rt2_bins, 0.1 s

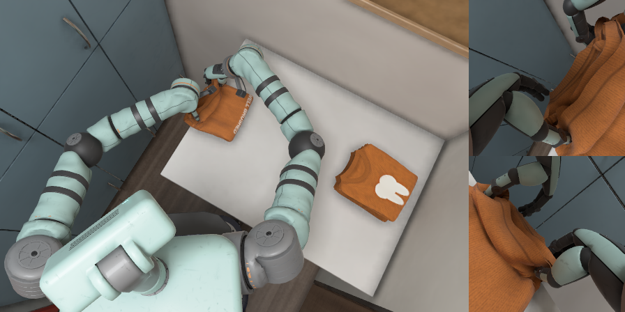R 590 -132 28, 0 0 -100, 31 95 0, 4, tips 14 31 103, 19 47 105, 4 47 104. L 508 -46 17, -28 -22 -93, -74 -57 36, 65, tips 13 -1 104, 18 -78 105, 3 -78 105. Base. Camera 85 -157 1146, 23 -2 -97, -7 -100 0

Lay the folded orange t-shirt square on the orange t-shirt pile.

0 128 128 128 128 128 128 255 128 128 128 128 128 128 128 128 128 128 128 126 121 136 129 50 128 128 128 128 128 128 128 128 128 128 128 128
